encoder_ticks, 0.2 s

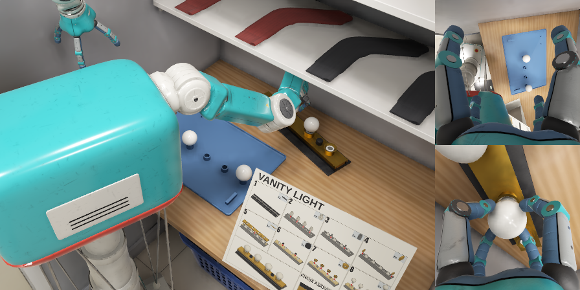R joints -10 52 42 64 44 -94 -74, 168 -774 95, 0 -1 -100, 91 42 0, 46, tips 0 -30 122, 29 0 123, 0 29 123, -30 0 123. L joints 153 20 -95 94 133 -59 -117, 272 -141 510, 32 -19 -93, 78 -50 37, 126, tips 0 73 123, 73 0 123, 0 -73 123, -73 0 123. Torso joints 607. Base. Camera -698 70 1157, 58 -36 -73, -51 -86 2
1932,2635,2524,2773,2543,978,1204,46,0,-30,122,29,0,123,0,29,123,-30,0,123,3793,2279,972,3120,3563,1377,715,126,0,73,123,73,0,123,0,-73,123,-73,0,123,607,0,0,2048

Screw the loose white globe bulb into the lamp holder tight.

1961,2613,2564,2765,2483,956,1475,31,0,-19,118,13,0,116,0,14,117,-13,0,117,3793,2278,972,3119,3563,1376,715,126,0,73,123,73,0,123,0,-73,123,-73,0,123,607,0,0,2048
